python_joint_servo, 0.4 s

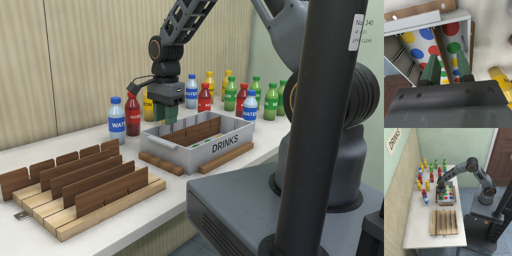R joints -11 33 102 0 45 80, 514 89 110, -1 0 -100, 93 37 -1, 32. Torso joints 503. Base. Camera -290 445 388, 83 -45 -33, -47 -88 4
arm.servo_j([-0.194, 0.575, 1.781, 0.000, 0.790, 1.389])
arm.gripper.move(0.032)
torso.move(0.503)
base.move(0.000, 0.000, 0.000)

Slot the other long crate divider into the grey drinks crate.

arm.servo_j([-0.409, 0.612, 1.729, 0.007, 0.805, 1.599])
